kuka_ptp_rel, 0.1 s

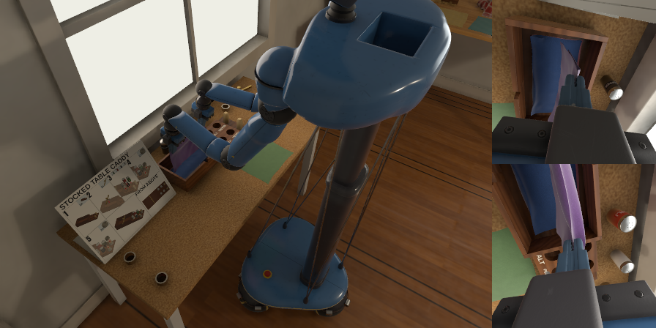R joints -20 27 73 -3 -90 -70, 602 -36 938, 17 0 -99, 99 1 17, 2. L joints -6 21 81 -1 -93 96, 602 167 939, 18 0 -98, 98 0 18, 2. Torso joints 786. Base. Camera -267 911 2050, 37 -57 -74, -83 -55 1

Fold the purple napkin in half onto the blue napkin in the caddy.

R: PTP_REL {A1 0.35, A2 1.66, A3 -3.47, A4 0.05, A5 1.83, A6 -0.24}
R: GRIP(0.0)
L: PTP_REL {A1 0.14, A2 1.37, A3 -2.93, A4 0.08, A5 1.90, A6 -0.10}
L: GRIP(0.0)
